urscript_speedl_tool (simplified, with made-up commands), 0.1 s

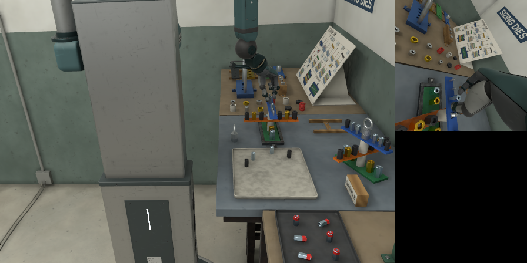R 256 526 1290, 14 98 -16, 75 0 66, 12, tips 15 27 124, 15 66 126, 7 43 69. Base. Camera 662, -2 46 89, 100 4 0

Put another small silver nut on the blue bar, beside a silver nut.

speedl(in_tool([-0.044, -0.055, -0.074, -0.01, 0.02, 0.14]), a=5)
rq_move(224)
set_thumb([0.000, 0.000, 0.000])
set_index([0.000, 0.000, 0.000])
set_middle([0.000, 0.000, 0.000])
set_base([0.000, 0.000, 0.00])
